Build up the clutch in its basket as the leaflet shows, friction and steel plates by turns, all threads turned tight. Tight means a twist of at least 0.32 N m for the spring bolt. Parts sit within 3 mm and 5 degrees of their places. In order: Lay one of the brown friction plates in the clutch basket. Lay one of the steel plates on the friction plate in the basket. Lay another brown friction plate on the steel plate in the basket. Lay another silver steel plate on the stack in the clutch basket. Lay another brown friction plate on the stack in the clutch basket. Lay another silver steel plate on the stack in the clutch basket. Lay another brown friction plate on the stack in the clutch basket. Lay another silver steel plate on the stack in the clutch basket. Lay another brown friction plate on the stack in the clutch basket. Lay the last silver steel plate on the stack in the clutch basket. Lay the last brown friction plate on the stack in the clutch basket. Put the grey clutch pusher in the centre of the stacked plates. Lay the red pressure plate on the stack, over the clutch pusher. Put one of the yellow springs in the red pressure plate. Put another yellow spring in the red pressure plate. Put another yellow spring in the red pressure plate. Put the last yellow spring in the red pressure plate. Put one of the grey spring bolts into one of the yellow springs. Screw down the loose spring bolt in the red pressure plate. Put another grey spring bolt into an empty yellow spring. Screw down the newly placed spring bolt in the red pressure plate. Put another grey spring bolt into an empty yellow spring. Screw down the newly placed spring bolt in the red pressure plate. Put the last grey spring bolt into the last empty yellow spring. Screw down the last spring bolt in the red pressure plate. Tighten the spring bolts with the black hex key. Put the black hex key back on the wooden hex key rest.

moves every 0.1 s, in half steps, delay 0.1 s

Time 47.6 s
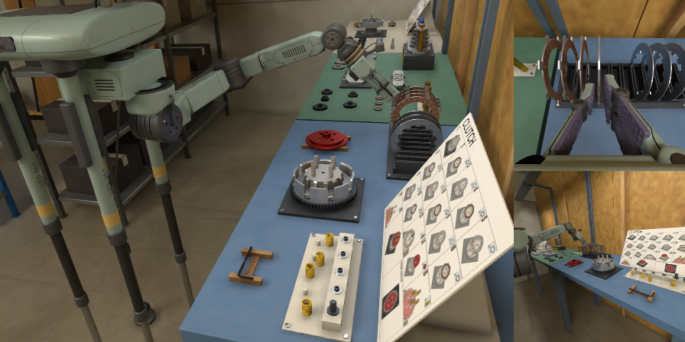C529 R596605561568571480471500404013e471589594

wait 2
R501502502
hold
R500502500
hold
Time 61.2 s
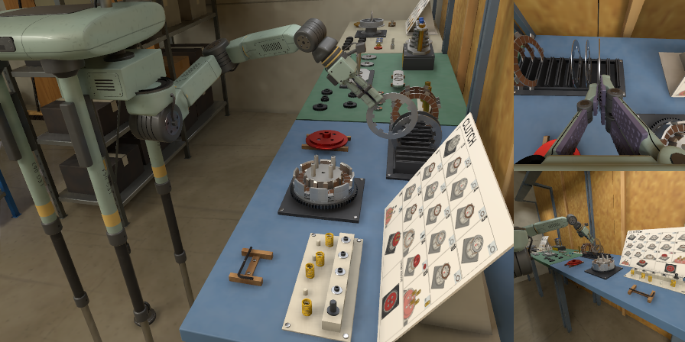C529 R568593528567571477472495404002e459574597

R406474506464498514500
R422486485455498517500
R433496465448498521500
R439504450441498523500
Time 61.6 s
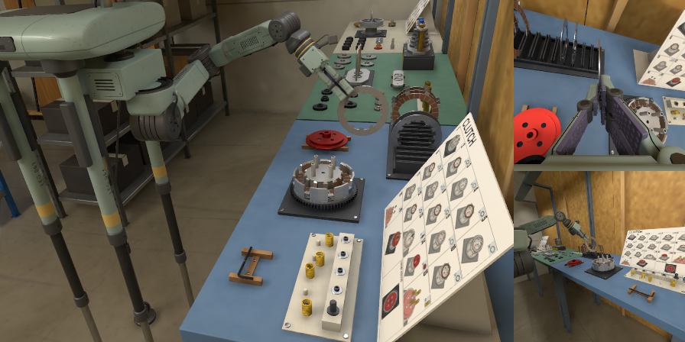C529 R551590526560568457476464410002e448583603

R439512443439498522500
R440518440439498522500
R438528437439498522500
R440538438440498524500
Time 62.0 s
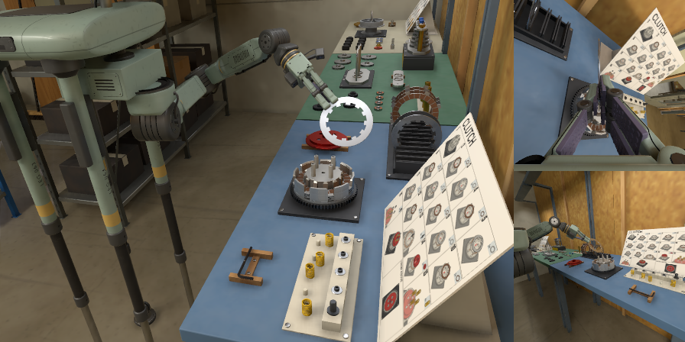C529 R538593513552551432486426434002e443602605

R444548440440498524500
R446554443440498521500
R455554454447498520500
R467548468456498516500
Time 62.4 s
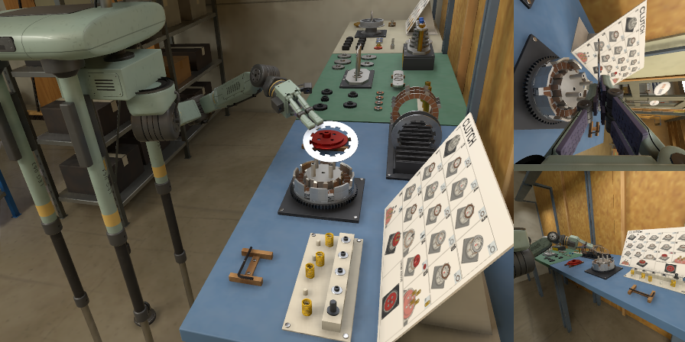C529 R526605501547523415502403475002e433628601

R482540481468500512500
R491526489479500508500
hold
R498504501
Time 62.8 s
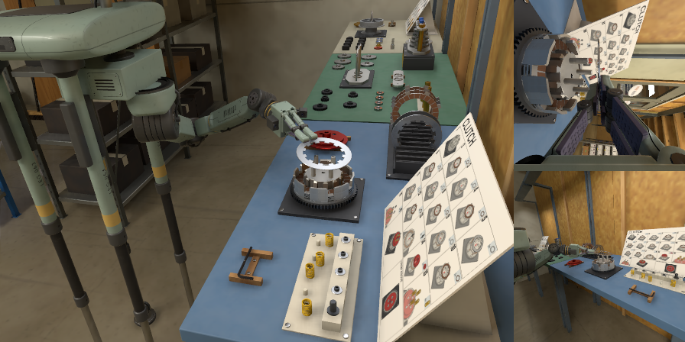C529 R525610498547514413507401488002e427641596

R500500500500500500500
R500500500
R500502500
R500510500
